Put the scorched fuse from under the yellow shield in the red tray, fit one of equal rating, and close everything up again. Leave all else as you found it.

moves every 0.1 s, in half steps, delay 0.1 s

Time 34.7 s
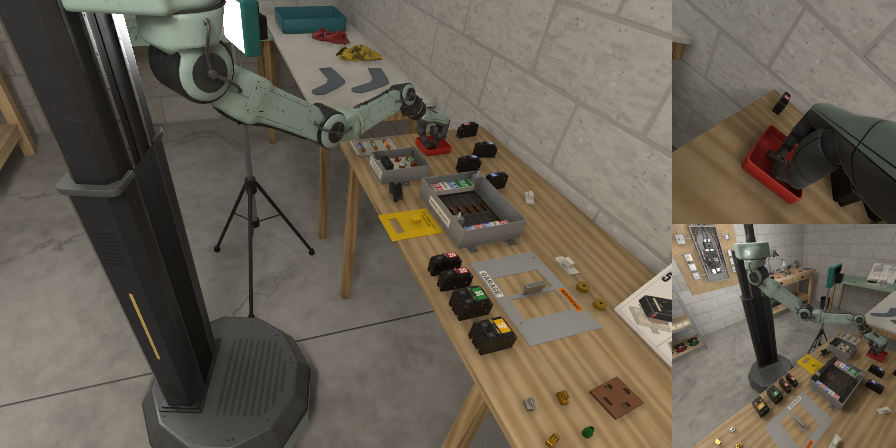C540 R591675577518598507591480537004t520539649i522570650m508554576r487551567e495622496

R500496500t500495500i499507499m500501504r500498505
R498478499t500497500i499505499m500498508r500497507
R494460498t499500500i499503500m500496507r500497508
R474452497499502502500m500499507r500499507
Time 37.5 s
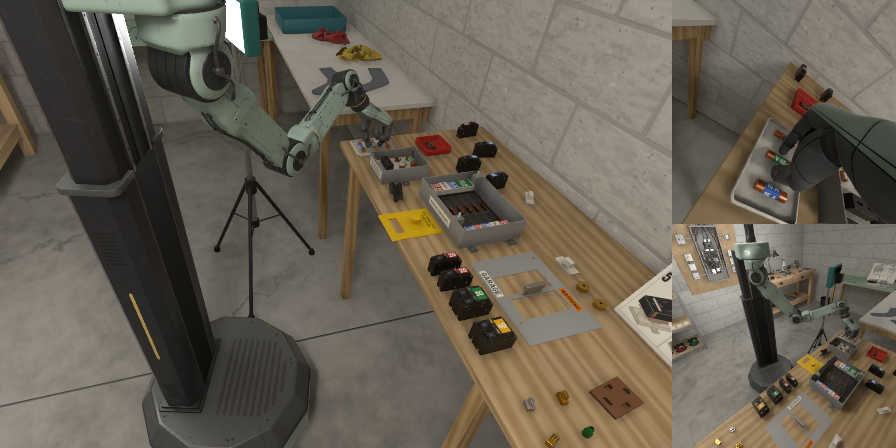C540 R539676573500600500598500521009t519536649i521576650m507552589r487548580e469643491

Rt500501500
R500506500
hold
hold
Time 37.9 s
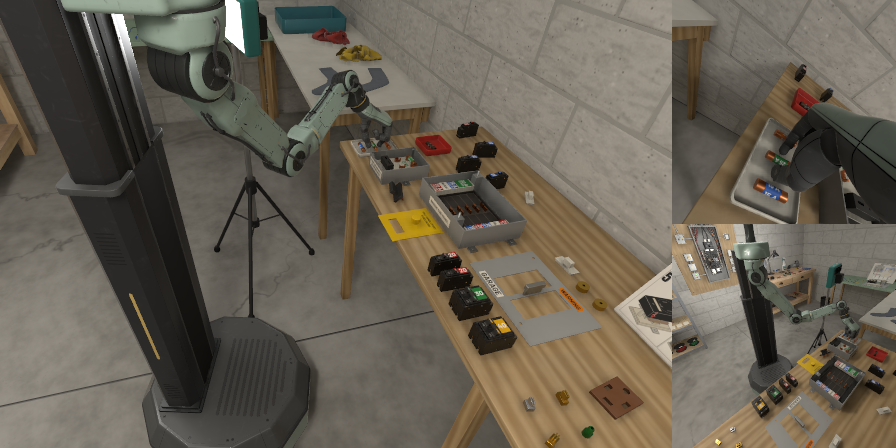C540 R539676573500600500598500521009t519536649i521576650m507552589r487548580e469643491

Rt500502500i500499500
Rt500505500i500496500
hold
Rt500506500i500495500
Rt500506500i501494500
Rt500506500i501494500
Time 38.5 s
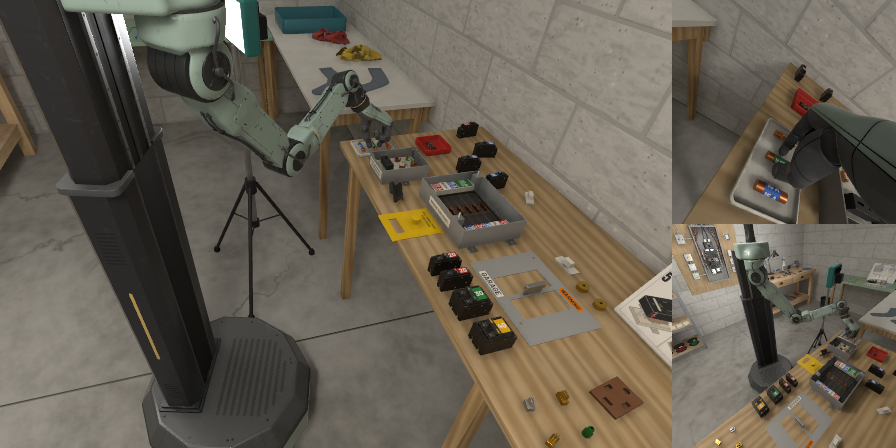C540 R539676573500600500598500521004t519539649i521574651m507552589r487548580e469643491

Rt500506499i501492499
Rt501502499i501495499
Rt501506498i502490497m500500499r500500499
Rt501510496i502486495m501500496r500500496
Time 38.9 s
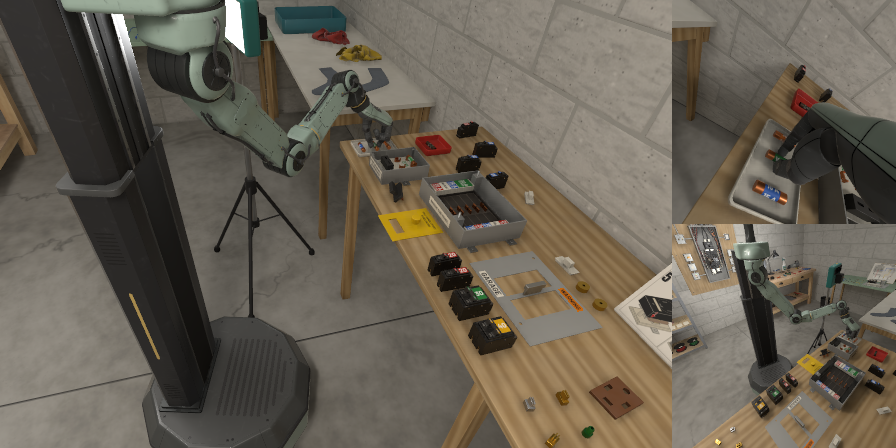C540 R540675573501600500598499521000t519544649i521572652m507552590r487548580e469643491

R496506499t501513496i503483494
R496492499m500500496r500500496
R496474499i502485495m500500496r500500497
R499448502i502487496m500500496r500500497
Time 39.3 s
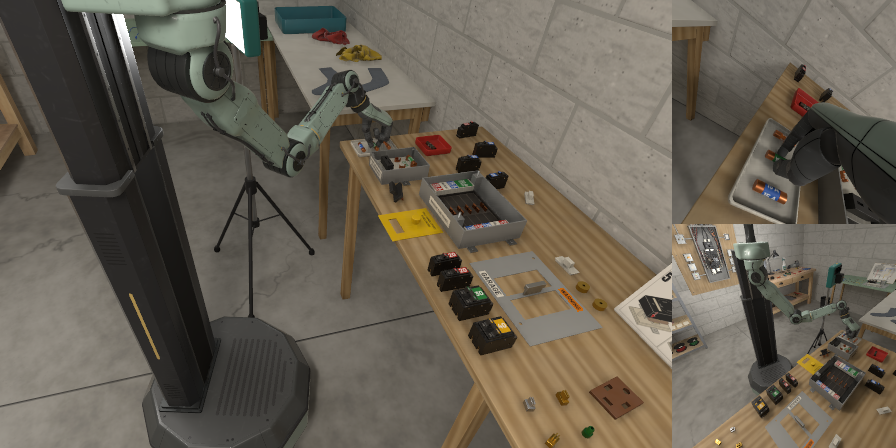C540 R539675573500600500598500521000t519544649i522570650m508552585r487548575e469643491

R501432498m500500496r500501497
R506426485
R514432471m500500496r500501497
R529456446
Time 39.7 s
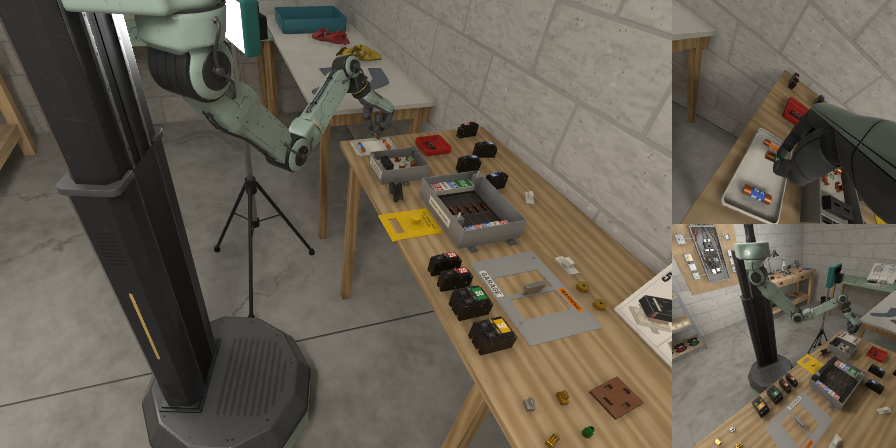C540 R540662572500600500598500521000t519544649i522570651m508553580r487549571e471640493

R540478424t502513496m500501497r500501497
R545494413
R545498413
R545502413
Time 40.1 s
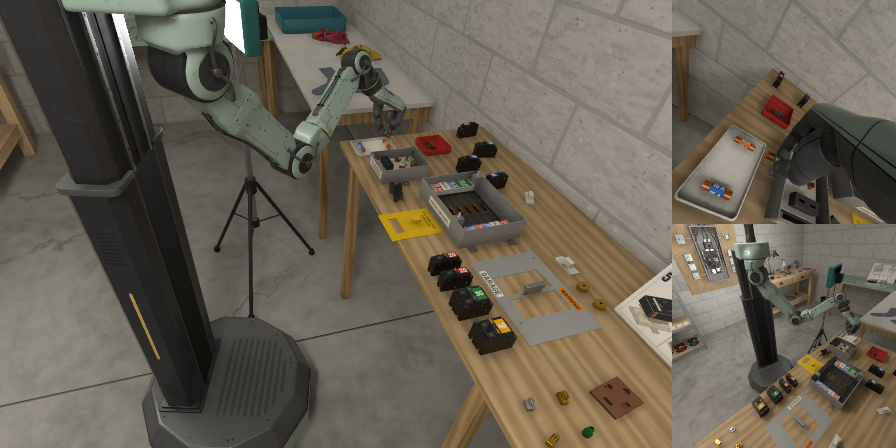C540 R547655557500600500598500521000t519544649i522570651m508554577r487550568e475643487

R543504418
R534520435
R523534452r500501500
R511538474
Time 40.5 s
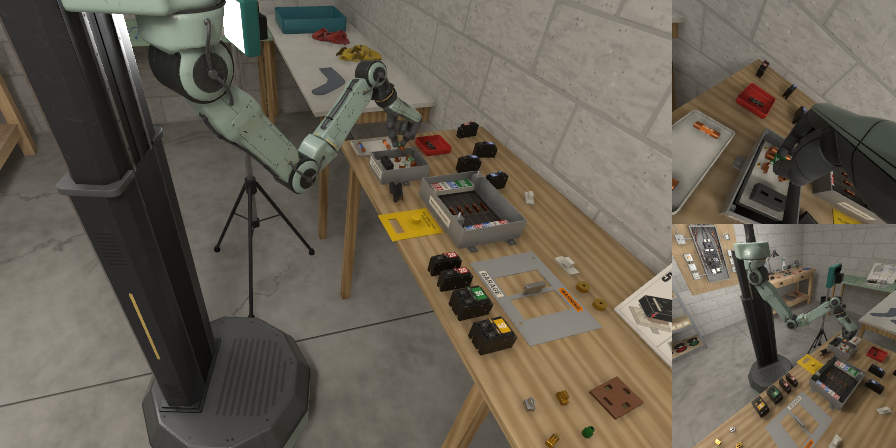C540 R556657540500600500598500521000t519544649i522570651m508554577r487550568e478647477

R505534491
R501522498
R500508500
hold
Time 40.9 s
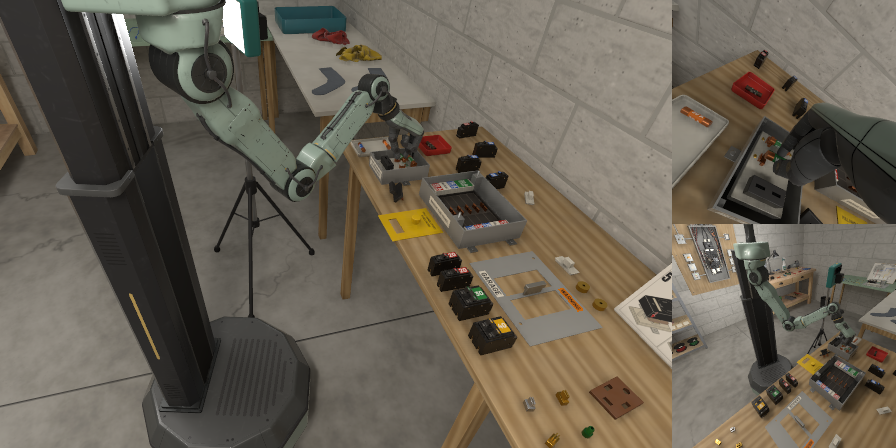C540 R558664536500600500598500521000t519544649i522570651m508554577r487551568e476650473

hold
hold
R500502500500504500500
R500506500500508500500
R498510499500508500500
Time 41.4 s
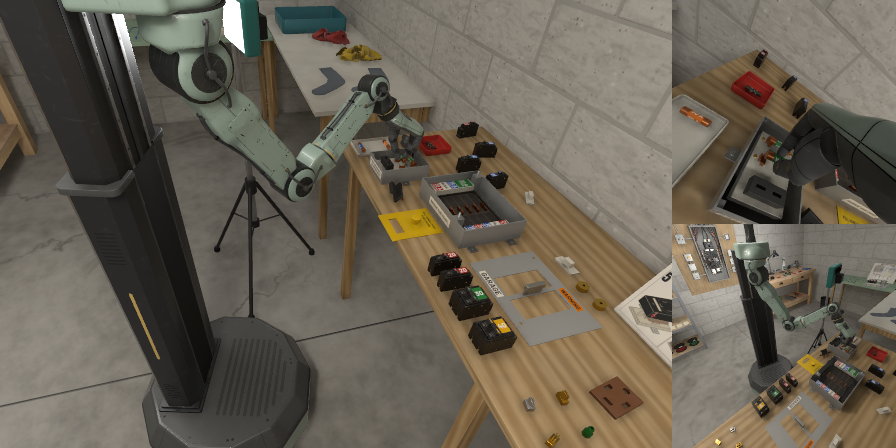C540 R558664536500600500598500520000t519544649i522570651m508554577r487551568e476650474

R498510499500506500500t503513496
R501506498
hold
hold
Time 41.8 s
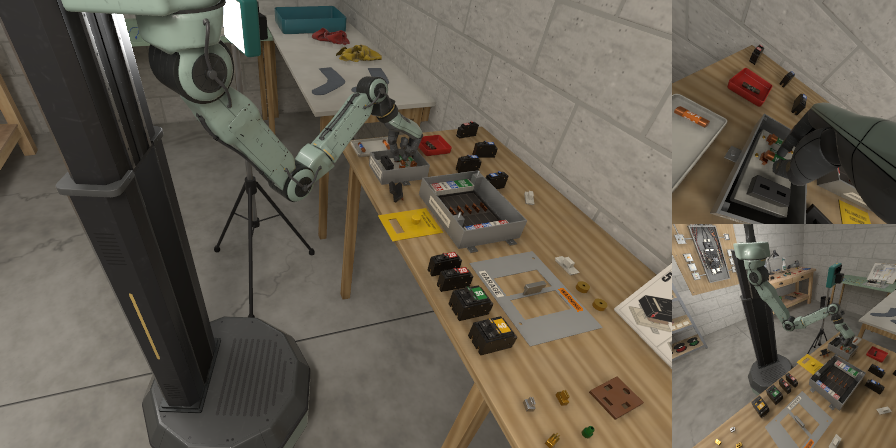C540 R558666536500600500599500516000t520544649i522570651m508554577r487551568e475650474

R500500500
hold
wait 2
R500510500m500500501r500500501
R500520500m500500502r500499502
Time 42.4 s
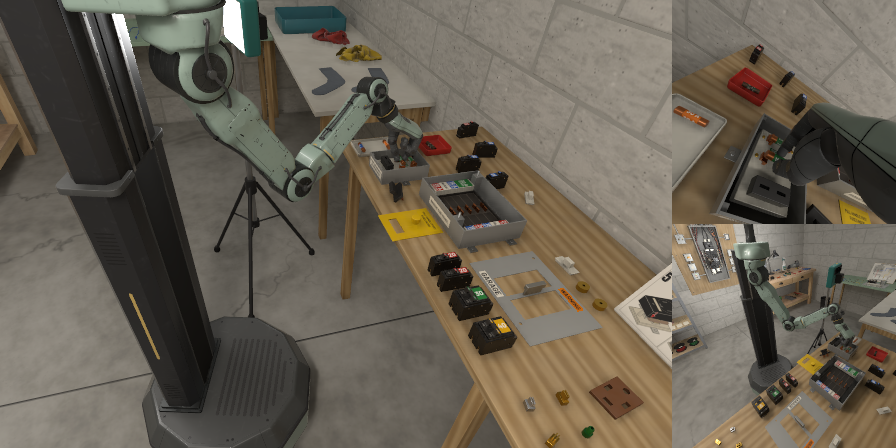C540 R558667536500600500599500516000t520544649i522570651m508554577r487551568e475650474

R500524500i501488496r500499502
R500530500t503514496m500500502r500499502
R500528500
Rt501514496i502487496
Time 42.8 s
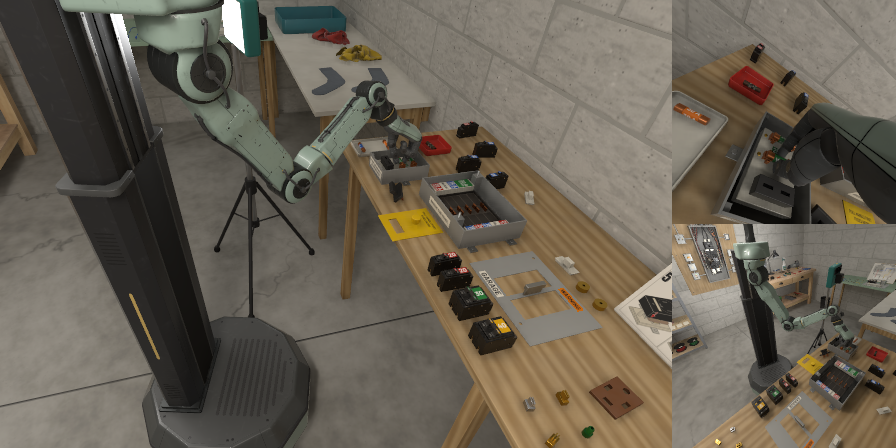C540 R558669536501600500599499516000t519543649i521569650m508554579r487550570e475651473

Rt501515495i502486495
Rt502516495i503485495
Rt502517494i503484494
hold
R501518498t502519493i502482493m500500499r500501499
R501508498
R501498498t503520493i504480492r500501499
R501496498
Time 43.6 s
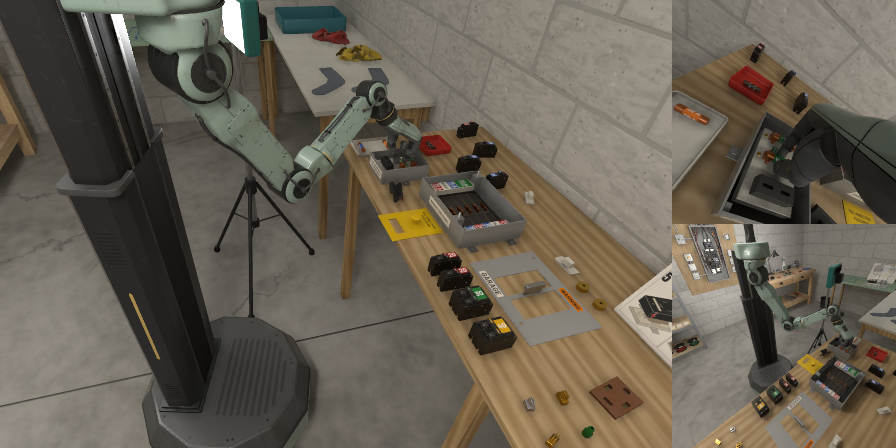C540 R558669536500600500599500516000t519544648i522569650m508554579r487551570e475651473

hold
Rm500500499r500500499
hold
hold
Rt500510497i500490497
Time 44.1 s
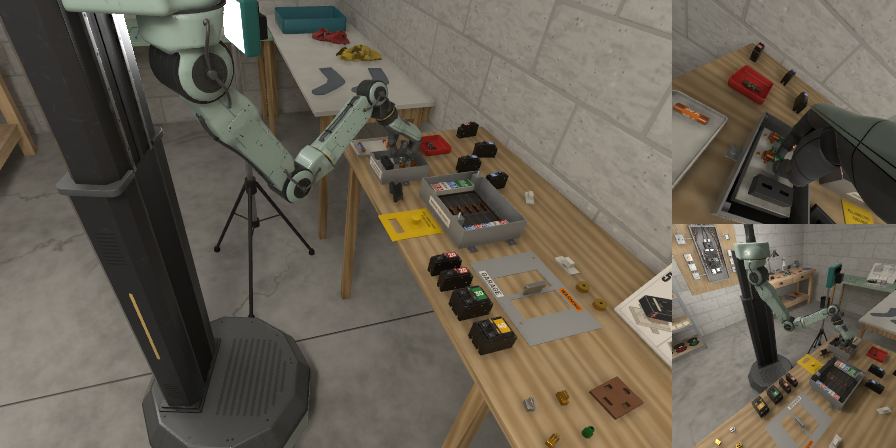C540 R558668536500600500599500515000t520543649i523569650m508554578r487551569e475651473

R500496500t500501500i500501500m500500501r500500501
Rt500499500
hold
Rt500499500i500501500
hold
Rt501496500i500504500
R498496499i500503500
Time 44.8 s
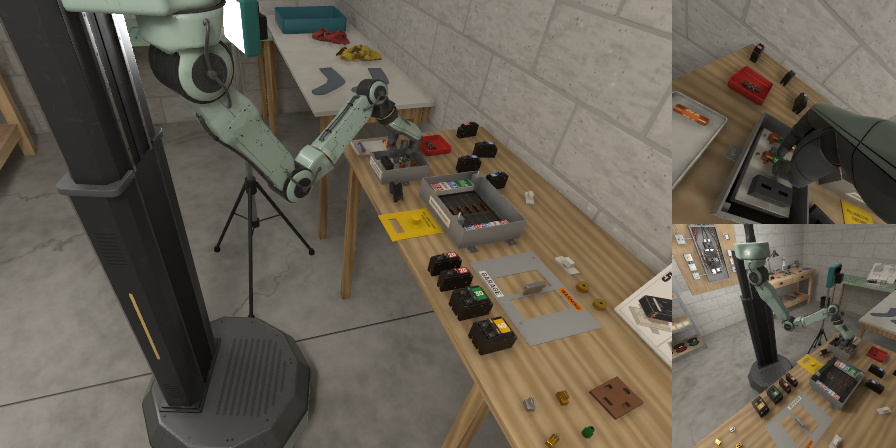C540 R558668536500600500599500516002t520541649i523571650m508554579r487551570e475650473

R498478499t500497500i499502500m500499503r500499503
R500460500i498501500m500499506r500498506
R500456500m500500507r500499506
R500462500m500500503r500499506
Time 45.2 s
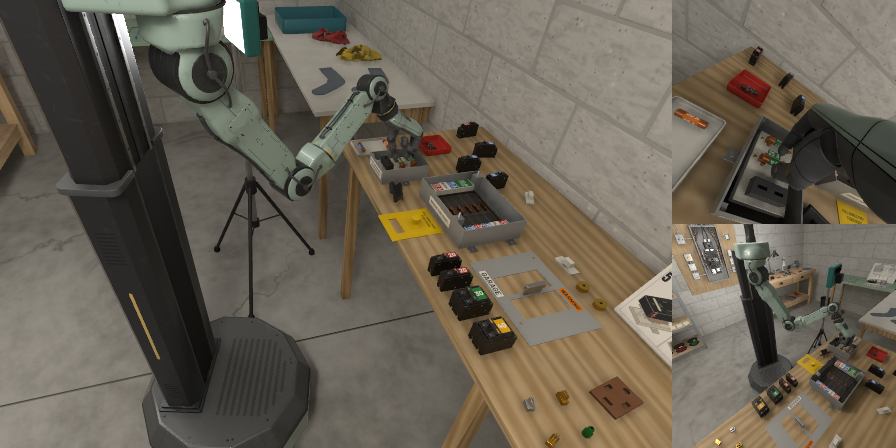C540 R558663536500600500599500516006t520538649i522574650m508553582r487550573e476649474

R500476500m500500503r500499504
Rm500500503
R500500500
Rm500500502r500500501
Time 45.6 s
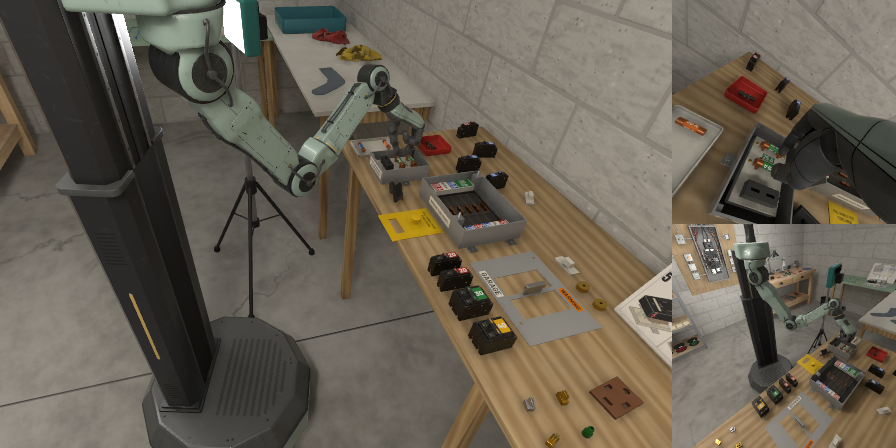C540 R558658536500600500599500516006t520538649i521574650m508553587r487548579e478648476

Ri500501500
Rt499495501i500508502m499500506
Rt499479503i501523503m498506527
Rt499463501i504536501m497533551
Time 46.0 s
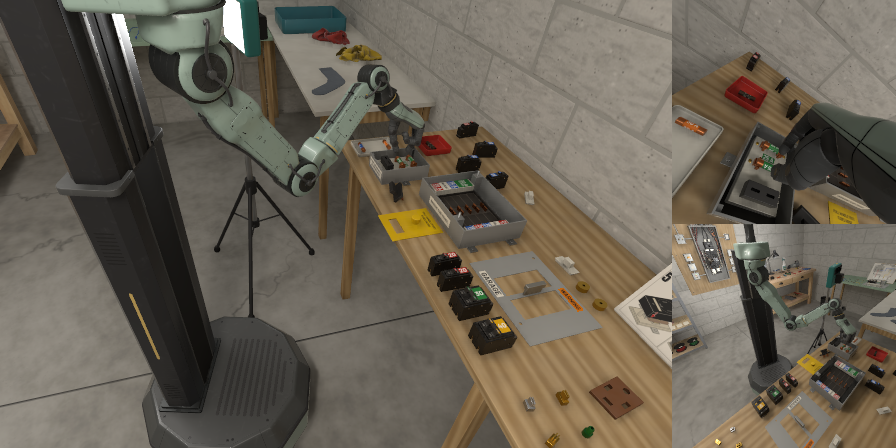C540 R558658536500600500599500516012t519535650i521580652m508552593r487548580e478648476

Rt501460498i507533498m501560550
Rt501470496i506526496m502562529
Ri505515497m502536507
Rm501518500
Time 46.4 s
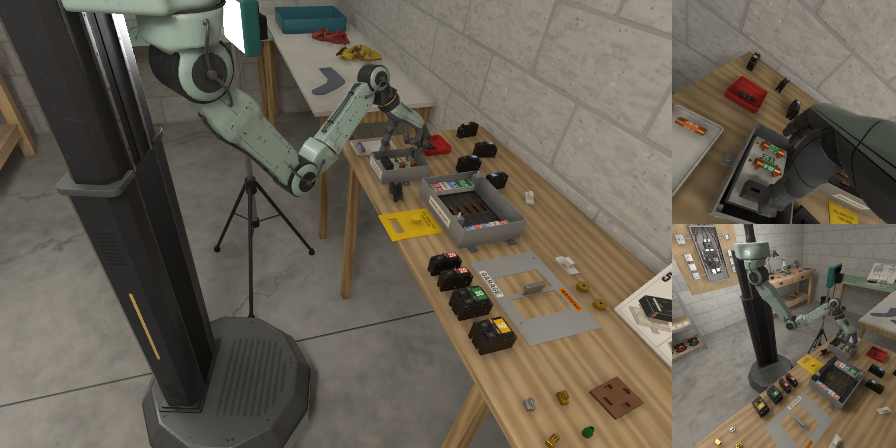C540 R558658536500600500599500516109t520490648i528621650m508615650r487548580e478648476

Rm500507500
R501500496t500501500i501496501m500496500
R501494480t500504501i501493501m500490500
R503490459500498500500t500508501i500491500m500488500
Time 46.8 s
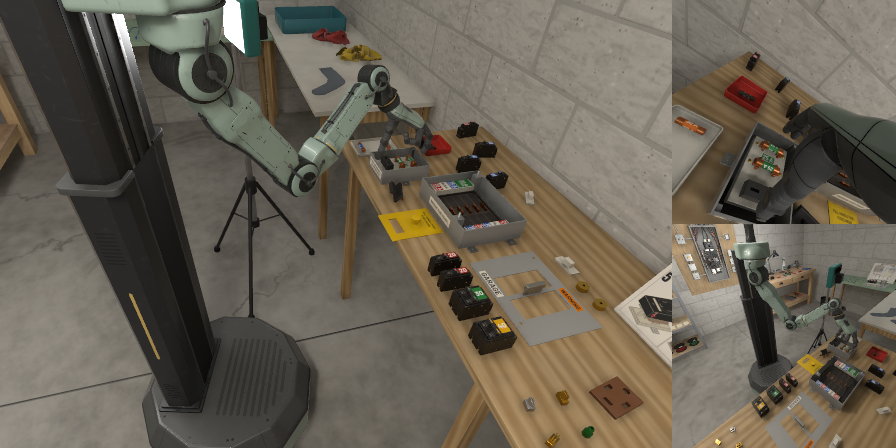C540 R558658536500600500599500516114t520488648i531622650m508621650r487548580e478648476

R503486435500496500500t499510500i500491499m500489500
R506484417500494500500t499510500i500490500m500490500
R506486408500494500500t500510500i500490500m500490500
R507490405500494500500t500510500i500490500m500490500
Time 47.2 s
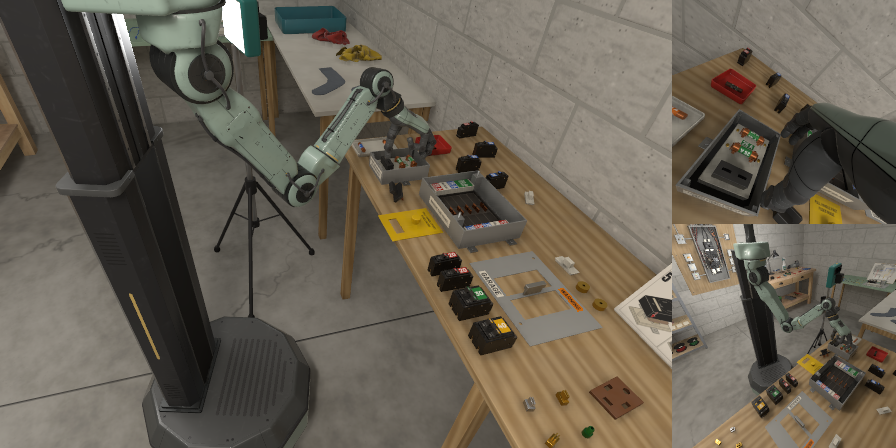C540 R559655520500600500598500519088t519500649i531609650m508606650r487548580e478651469

R508496403499494502500t500511500i500490500m500489500
R508500403499496502500t500511500i500490500m500489500
R508502403500496500500t500511500i500489500m500489500
R506504402498494499500t500511500i500489500m500495500
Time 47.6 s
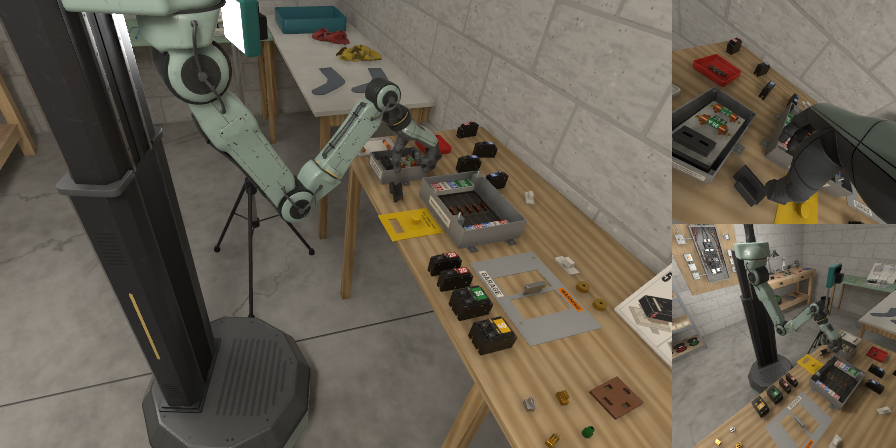C540 R560654502500600501597500522064t519512649i531598650m508594650r487548580e477655458

R506504402498494501500t500510500i500495500m500495500
R507508405499496502500t500508500i500495500m500496500
R507518415500496500500t500503500i500496500
R504530431498496499500t500499500i500499500m500499500
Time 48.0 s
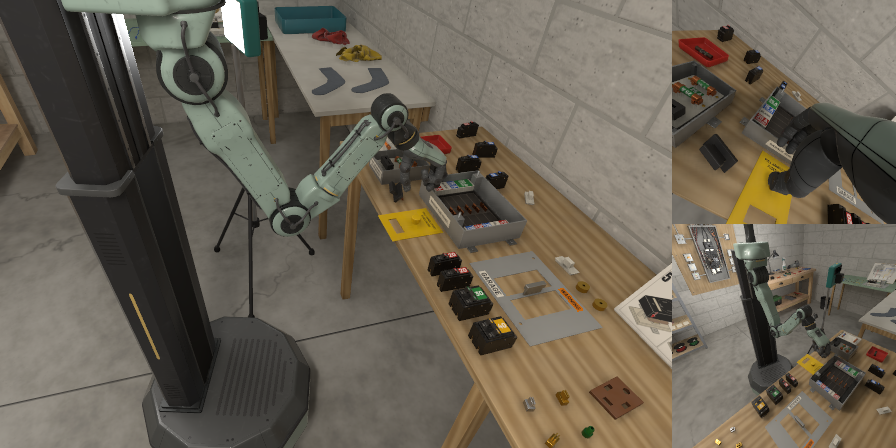C540 R562655478500600501596500527041t519526649i531587650m508585650r487548580e475657448

R503534457t500505499i500498499m500497499r500500499
R502534484t500501500i500499500m500500501r500499500
R501520498t500503500m500499500r500500499
Rt501509499i500495500m500496499r500500498
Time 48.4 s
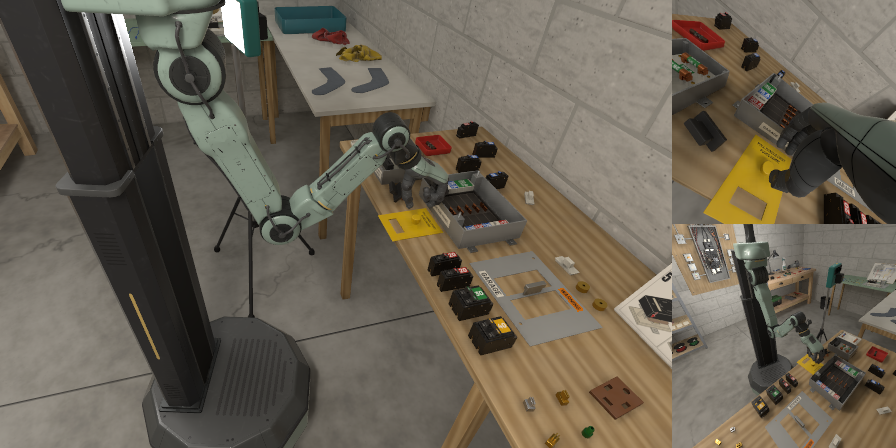C540 R562662470500600500596500528037t519528648i531584650m508584650r487548579e471660442

R500500500t500500501i500501500m500501500r500500501
Rt500497500i500502500r500500501
hold
Rt500498500
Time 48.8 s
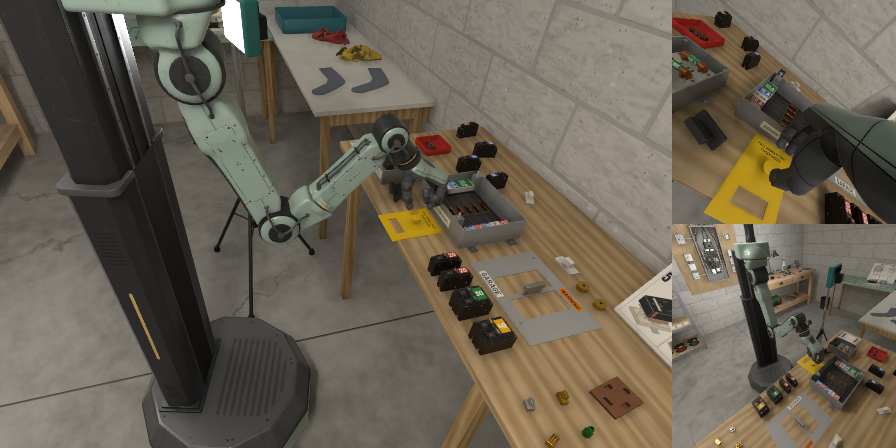C540 R562663470500600500596500528037t520528649i531585650m508584650r487548580e470660442

hold
hold
R500520500
R498540499
R496548499
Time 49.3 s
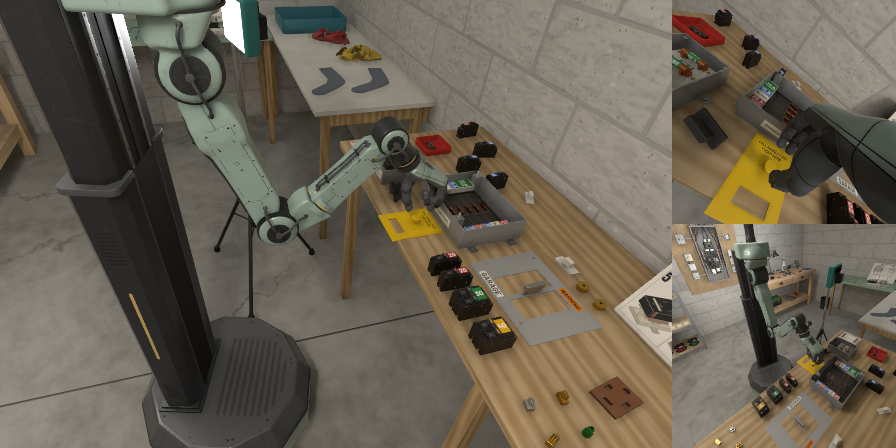C540 R562666470500600500596500528038t519527649i531585650m508585650r487548580e469660442

R498542499
R500534500
R500526500
R500512500
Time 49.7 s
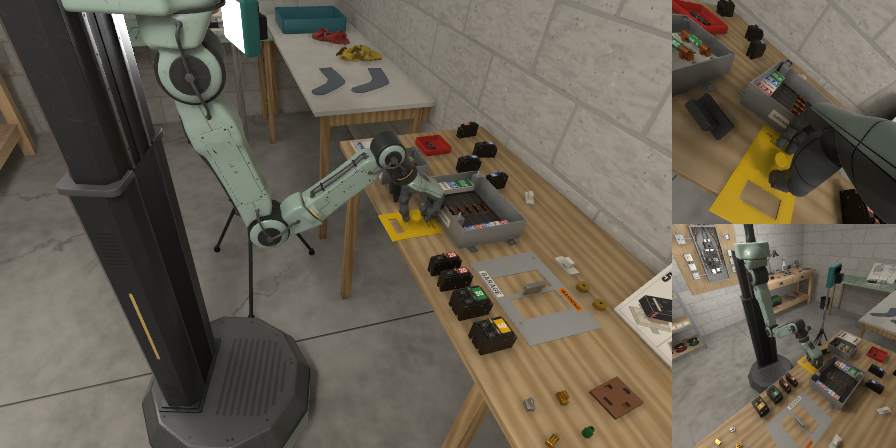C540 R562674470500600500596500528038t519527649i531585650m508585650r487548580e464662441

hold
hold
Rt500504500i500497500m500496500
Rt500505500i500496500m500495500
Rt500505500i500496500m500494500
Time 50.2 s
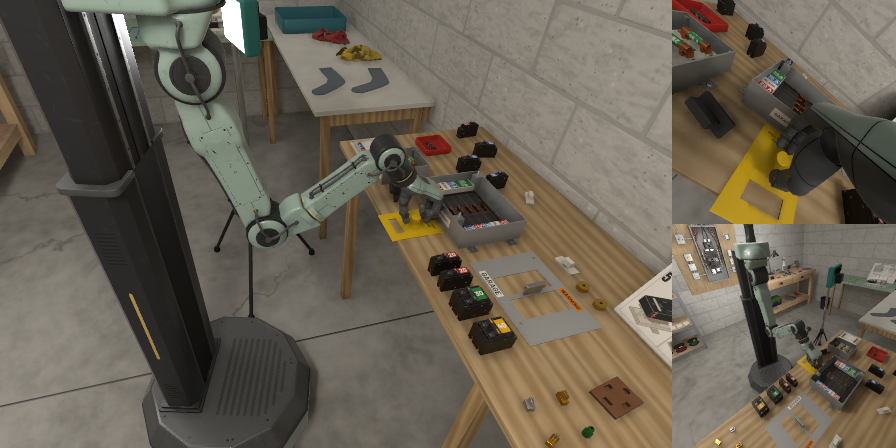C540 R562675470500600500596500528034t520529649i531583650m508583650r487548580e463662441

Rt500504500i500496500m500495500
Rt500504500i500496500m500495500
Rt500504500i500496500m500494500
Rt500504500i500495500m500494500
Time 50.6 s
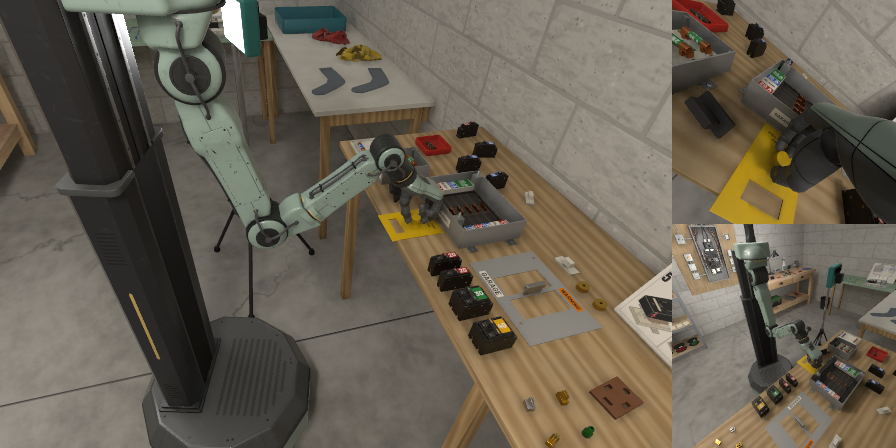C540 R562675470500600500596500528023t520535649i531578650m508576650r487548580e463662441

Rt500501500i500495500m500499500
Rt500499500i500495500m500500499
Ri500495500
Rt500507499i500499500m500496499
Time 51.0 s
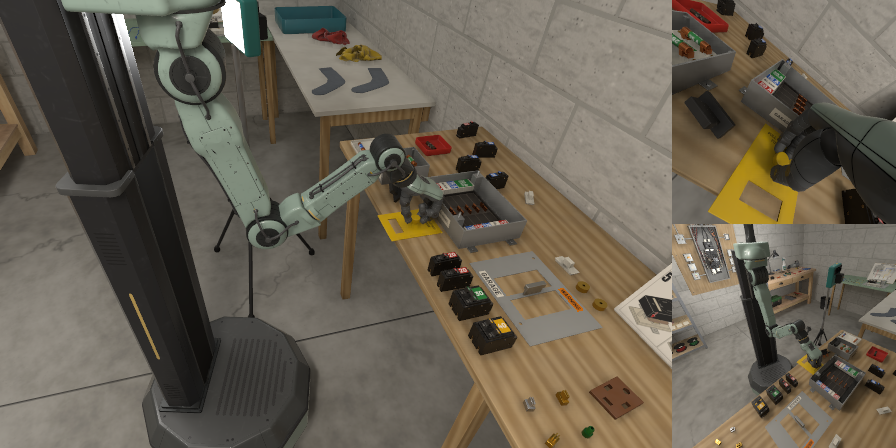C540 R562675470500600500596500528020t520534649i531573650m508574650r487548580e463662441

Rt501515496i499497498m500493498r500501497
Rr500500496
Rt501514496i499495498m499493497
R500492500i499494498m499492497r500500497
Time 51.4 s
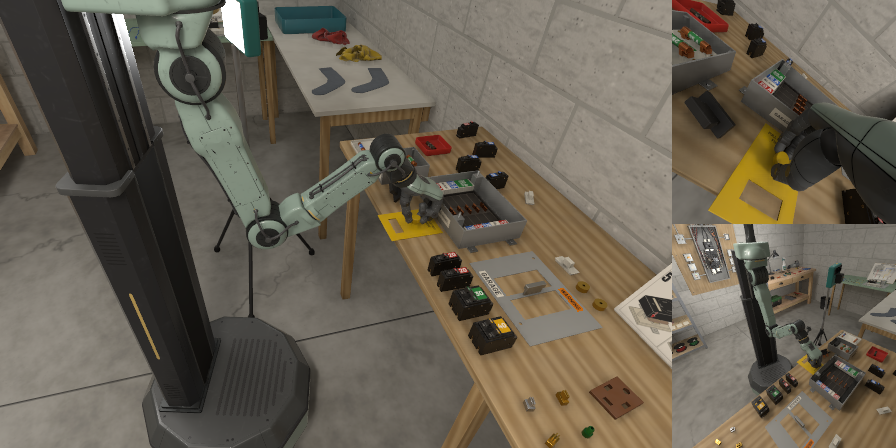C540 R562675470500600500596500528017t520537649i531573650m508573650r487549576e463662441

R500476500r500500497
R500454500r500500497
R500434500r500501497
R500424506t501515496i499493498m500492497r500501497
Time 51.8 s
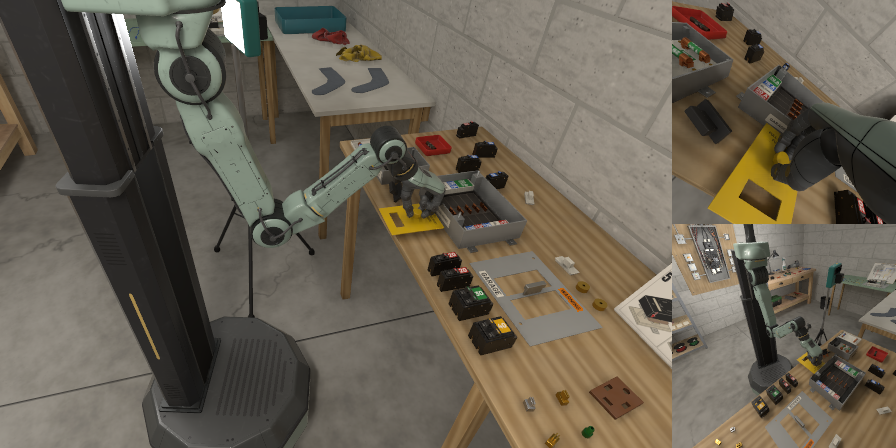C540 R562668470500600500596500528017t520537649i531573649m508573650r487549573e465662441

R500420516t501517495m500491496r500501497
R499434541t501519494i499492498m500490496r500501497
R498460574
R497482595r500501498
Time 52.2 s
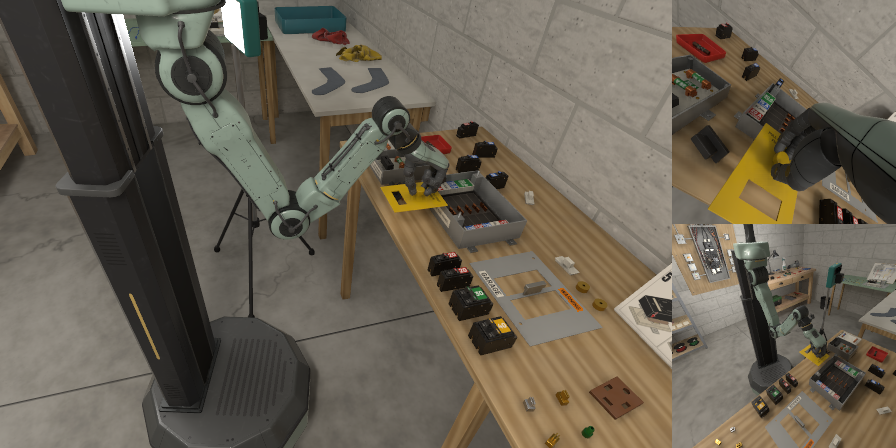C540 R562653476501600500596500528016t520537649i531573650m508573650r486550569e475658445

R497494603r500501499
R497498603
R497498603
R497500603
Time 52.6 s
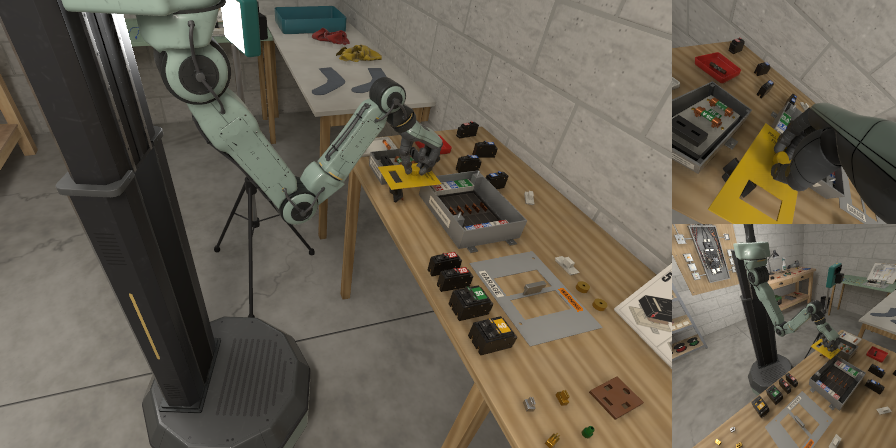C540 R561652499500600499596500528016t520538648i531573650m508573650r486551567e479654456

R497500603
R497500603
R497498603
R497502595
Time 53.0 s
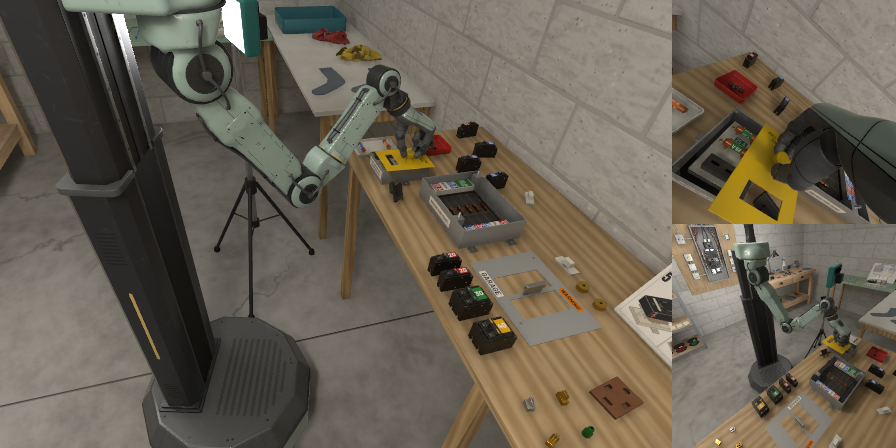C540 R561652522500600499596500528016t520538648i531573650m508573650r486551567e481650467

R497510578
R498522553
R499530527
R500526508
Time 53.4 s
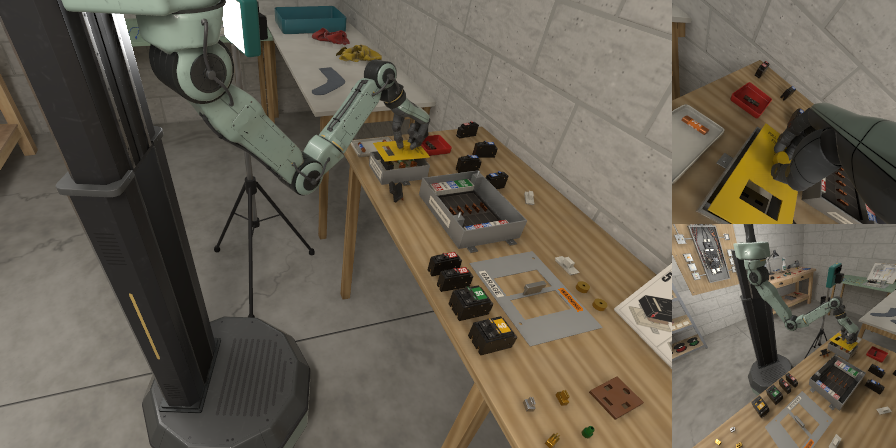C540 R560655537500600499596500528016t520538648i531573650m508573650r486551567e481646476

R501512498
R501502498
hold
hold
hold
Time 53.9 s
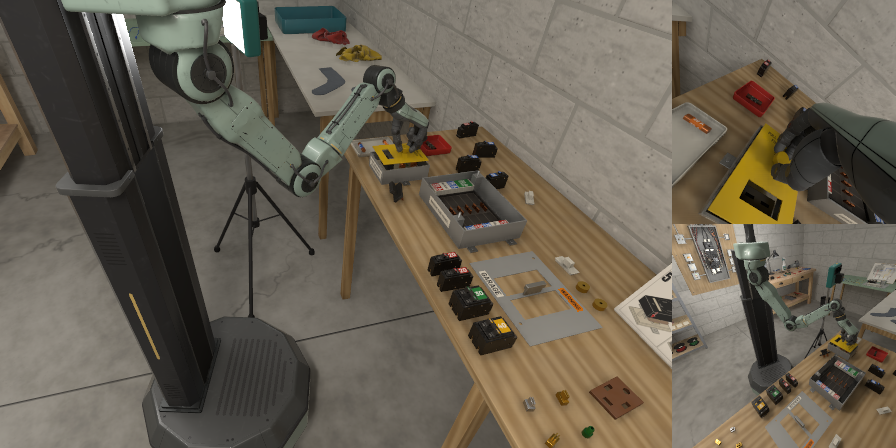C540 R560658538500600500596500528016t520538648i531573650m508573650r486551567e480647475

R501508498501498498500
R502516499501496496500
R500518500
R500516500i498492497m499489495
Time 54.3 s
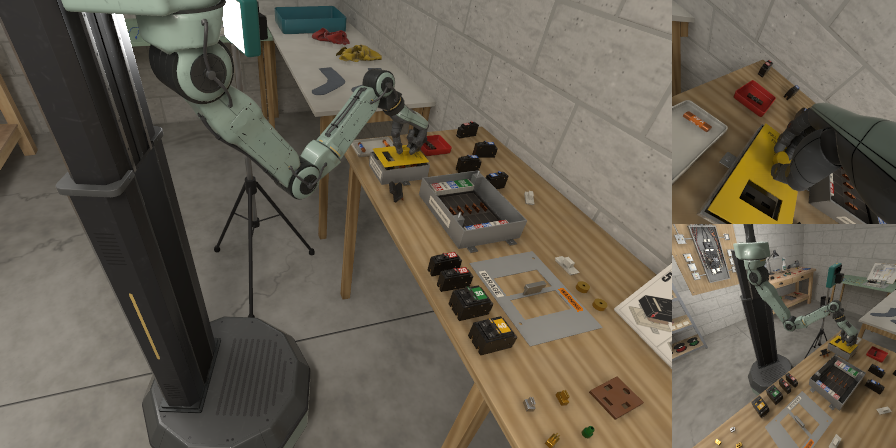C540 R561660537502600500595498530016t520538648i531573650m508573650r486551567e479648474

R500516500
R500514500
R500508500
hold
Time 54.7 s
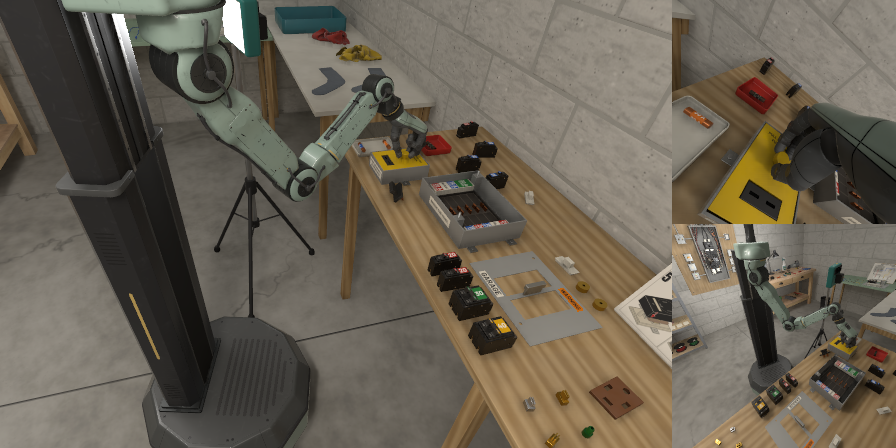C540 R561663538502600500595498530016t520537649i530573650m508573650r486551567e478649473

hold
R500498500498500499500t500509498i499496499m500495498
Rt500499500i500499500m500499500
Ri500501500m500501500
hold
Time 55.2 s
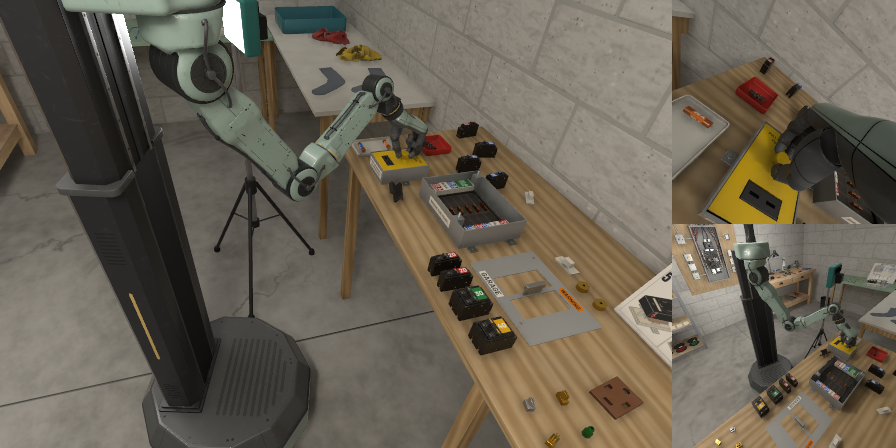C540 R561663538502600499595498530018t520536649i530573650m508573650r486551567e478649473

Rt500500499i500501500m500501500
Ri500501500m500501500
Rt500496500i500505500m500505500r500500501
R500496500t500495501i500506500m500507500r500498506
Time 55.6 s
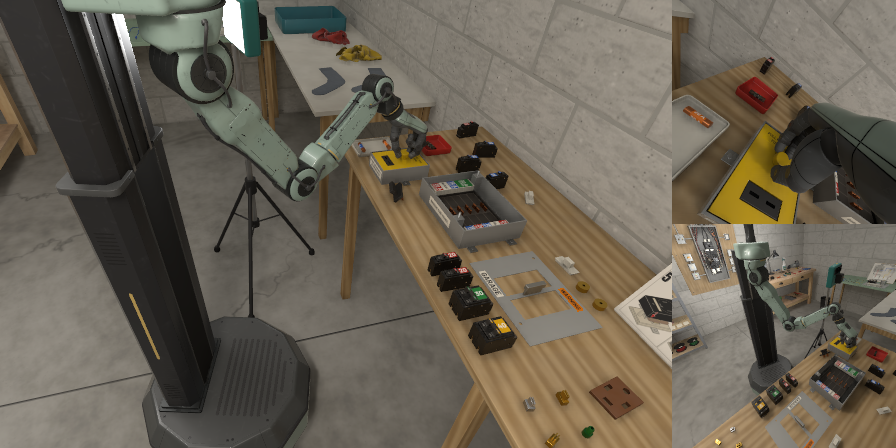C540 R561663538502600499595498530021t520535648i531575650m508575650r486551567e478649473

R501476498t500497501m500505500r500499506
R497456495r500499507
R487452478502504494500t500501500r500499506
R475462456503508490500r500499505
